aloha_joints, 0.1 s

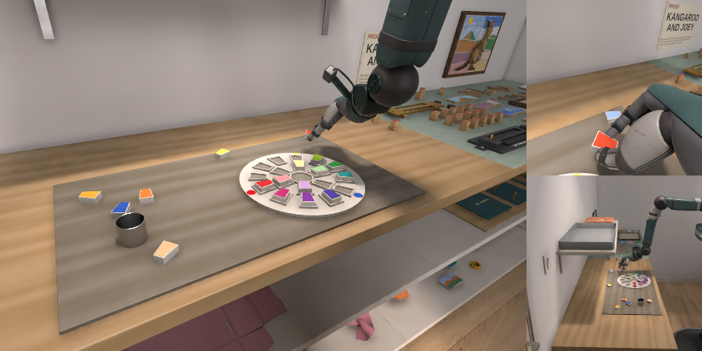R joints 14 78 94 -44 51, 656 -107 59, 49 36 -79, 62 -79 3, 7, tips 15 31 125, 16 61 126, 6 44 67. Torso joints 859. Base. Camera 134 352 318, 74 -46 -48, -51 -86 4
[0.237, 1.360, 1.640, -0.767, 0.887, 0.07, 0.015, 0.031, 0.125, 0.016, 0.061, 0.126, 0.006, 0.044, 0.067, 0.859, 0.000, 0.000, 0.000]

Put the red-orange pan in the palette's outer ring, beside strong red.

[0.127, 1.315, 1.751, -0.809, 0.845, 0.00, 0.016, 0.036, 0.123, 0.017, 0.055, 0.124, 0.006, 0.044, 0.067, 0.859, 0.000, 0.000, 0.000]
